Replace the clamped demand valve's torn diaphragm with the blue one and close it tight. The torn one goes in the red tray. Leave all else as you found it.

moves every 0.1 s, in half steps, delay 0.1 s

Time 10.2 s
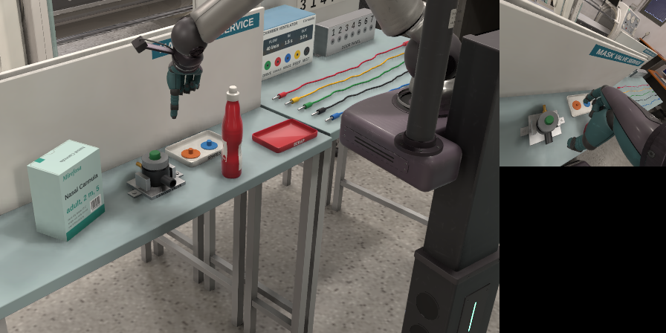C530 R460666613490599502499498600054t515500624i515594625m506543574r490540566l478539560e533558571

R476554502496548494500
R476554502496548494500
R474554500496548494500
R474554500496548496500
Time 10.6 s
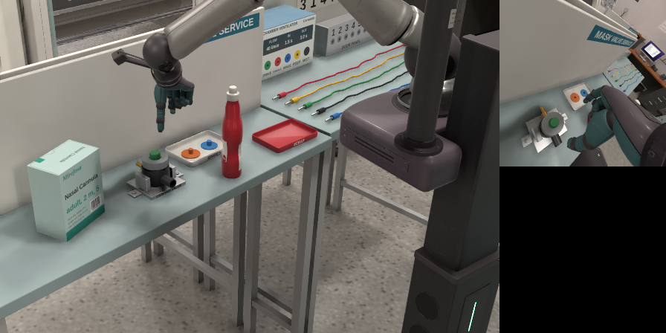C530 R456675614494600502527499596054t515500624i515594625m506543574r490540566l478539560e523572572

R476554500496548496500
R478554502496546494500
R480548502496542494500
R482540503496536496500
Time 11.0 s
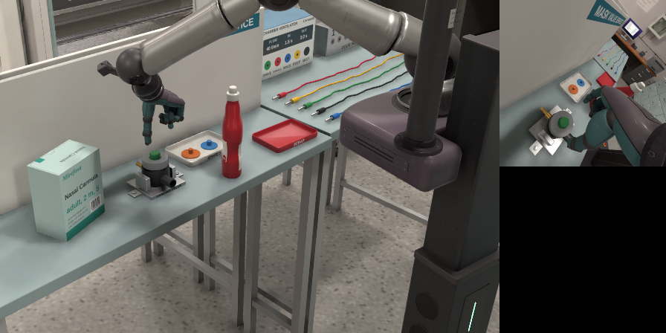C530 R451684614498600501552500585054t515500624i515594625m506543574r490540566l478539560e515589576

R488528499498526498500
R496516500498516500500
hold
hold
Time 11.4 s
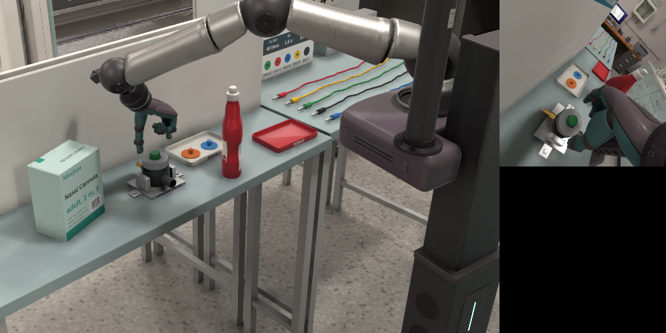C530 R449689614500600500564500577054t515500624i515594625m506543574r490540566l478539560e512598579

hold
R502498500500500500500
hold
hold
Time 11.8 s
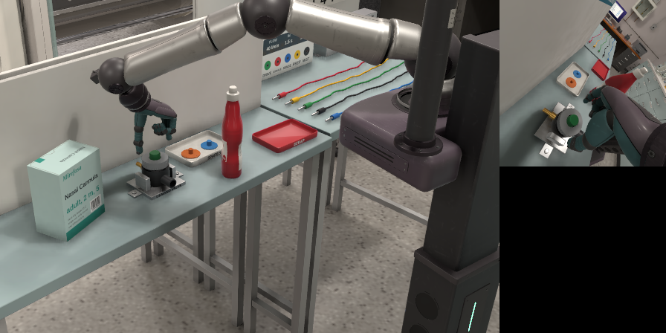C530 R449689614500600500564500577054t515500624i515594625m506543574r490540566l478539560e512598579

hold
R504502498t500502500
R504508498t500507501i500495501m500500499r500500499l501500499
R504522498t500502500i500497500m500500501r501500500l501500500
R502536500t500507501i500494501m500500499r500500499l500500499
